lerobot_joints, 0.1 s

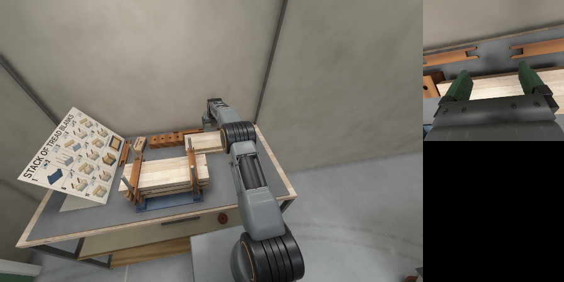R joints 0 62 50 0 44 1, 754 -3 114, 40 0 -92, -2 -100 -1, 90. Torso joints 497. Base. Head -12 46. Camera 19 150 727, 68 -14 -72, -20 -98 0
{"j1.pos": 0.2, "j2.pos": 61.9, "j3.pos": 49.9, "j4.pos": 0.0, "j5.pos": 44.5, "j6.pos": 1.2, "grip.pos": 95, "t1.pos": 497.3, "forward.pos": 0.0, "left.pos": 0.0, "turn_left.pos": 0.0, "pan.pos": -11.6, "tilt.pos": 45.7}

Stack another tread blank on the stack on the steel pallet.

{"j1.pos": 0.6, "j2.pos": 65.5, "j3.pos": 46.5, "j4.pos": -0.4, "j5.pos": 43.4, "j6.pos": 1.3, "grip.pos": 95, "t1.pos": 497.4, "forward.pos": 0.0, "left.pos": 0.0, "turn_left.pos": 0.0, "pan.pos": -11.7, "tilt.pos": 45.7}
